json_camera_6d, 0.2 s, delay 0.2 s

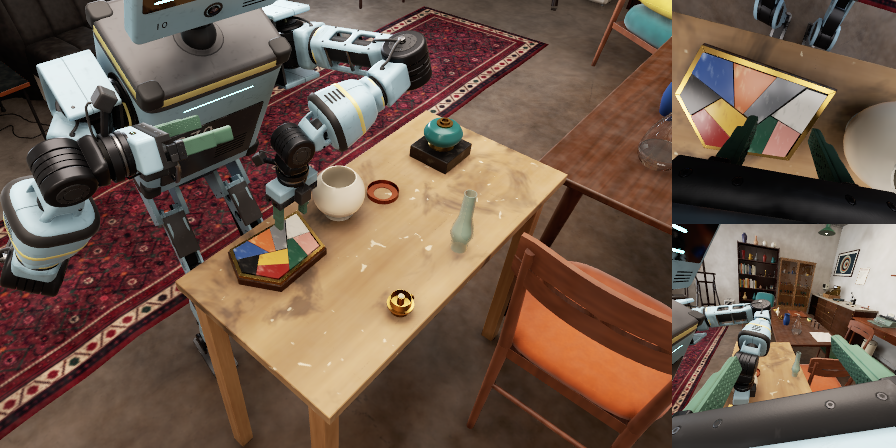R -194 -143 815, 81 -36 47, 57 28 -77, 110. L -102 -18 1240, -8 67 74, 68 -51 53, 63. Base. Camera 1725, 0 -72 -70
{"right": {"position": [-0.194, -0.143, 0.815], "rotation": [-0.150, -0.889, -0.432, 0.572, 0.278, -0.772], "gripper": 0.110}, "left": {"position": [-0.102, -0.018, 1.240], "rotation": [-0.727, -0.547, 0.416, 0.683, -0.508, 0.525], "gripper": 0.063}, "base": [0.000, 0.000, 0.000]}

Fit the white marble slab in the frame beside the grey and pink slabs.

{"right": {"position": [-0.194, -0.144, 0.815], "rotation": [-0.150, -0.890, -0.432, 0.572, 0.278, -0.772], "gripper": 0.110}, "left": {"position": [-0.116, -0.030, 1.212], "rotation": [-0.978, -0.179, -0.106, 0.049, -0.695, 0.718], "gripper": 0.063}, "base": [0.000, 0.000, 0.000]}
